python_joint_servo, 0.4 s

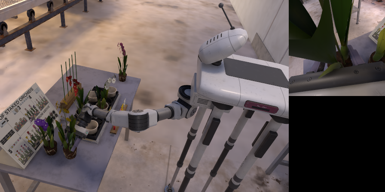R joints -56 104 116 93 132 91 -121, 808 321 144, 20 84 -50, 97 -23 0, 58. Torso joints 678. Base. Camera 376 998 1107, 9 -79 -61, -97 -20 13
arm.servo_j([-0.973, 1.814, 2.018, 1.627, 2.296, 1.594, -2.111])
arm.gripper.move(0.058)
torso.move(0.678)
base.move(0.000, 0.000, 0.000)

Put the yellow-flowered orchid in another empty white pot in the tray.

arm.servo_j([-1.057, 1.934, 1.914, 1.729, 2.350, 1.286, -1.844])
arm.gripper.move(0.048)
